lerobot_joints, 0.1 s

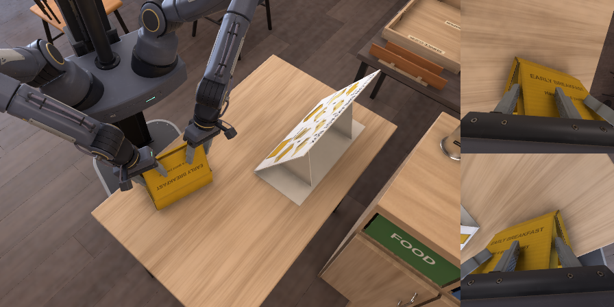R joints 11 42 28 105 -37 36 -123, 478 -70 150, 11 32 -94, -29 -89 -34, 61. L joints 23 48 45 104 -52 45 -116, 480 77 149, 10 -32 -94, 26 -91 33, 61. Torso joints 534. Base. Camera 1026 -155 1086, -45 29 -85, 54 84 0
{"right_j1.pos": 10.8, "right_j2.pos": 42.1, "right_j3.pos": 27.8, "right_j4.pos": 104.8, "right_j5.pos": -36.8, "right_j6.pos": 35.9, "right_j7.pos": -123.3, "right_grip.pos": 55, "left_j1.pos": 23.3, "left_j2.pos": 48.2, "left_j3.pos": 44.8, "left_j4.pos": 103.8, "left_j5.pos": -52.2, "left_j6.pos": 44.8, "left_j7.pos": -116.0, "left_grip.pos": 55, "t1.pos": 533.7, "forward.pos": 0.0, "left.pos": 0.0, "turn_left.pos": 0.0}

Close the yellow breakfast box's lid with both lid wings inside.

{"right_j1.pos": 11.2, "right_j2.pos": 42.5, "right_j3.pos": 28.0, "right_j4.pos": 104.5, "right_j5.pos": -36.7, "right_j6.pos": 35.9, "right_j7.pos": -123.8, "right_grip.pos": 55, "left_j1.pos": 23.6, "left_j2.pos": 48.7, "left_j3.pos": 45.1, "left_j4.pos": 103.5, "left_j5.pos": -52.0, "left_j6.pos": 44.7, "left_j7.pos": -116.6, "left_grip.pos": 54, "t1.pos": 533.6, "forward.pos": 0.0, "left.pos": 0.0, "turn_left.pos": 0.0}
